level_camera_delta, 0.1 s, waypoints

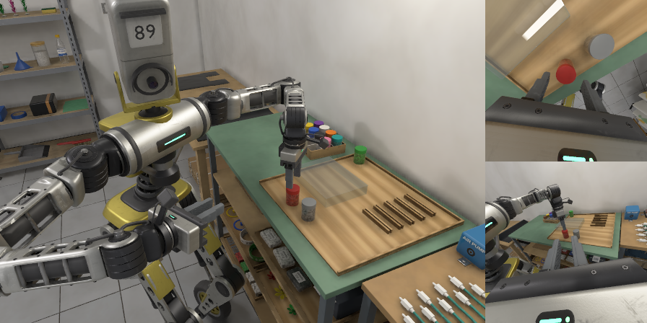R -82 437 553, 61 17 77, 79 0 -62, 21. L 131 603 891, 0 100 0, -46 0 -89, 61. Base. Camera 705, -2 51 86, 100 5 0

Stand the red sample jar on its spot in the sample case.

R499500500 L500525500500501500500 B500500499
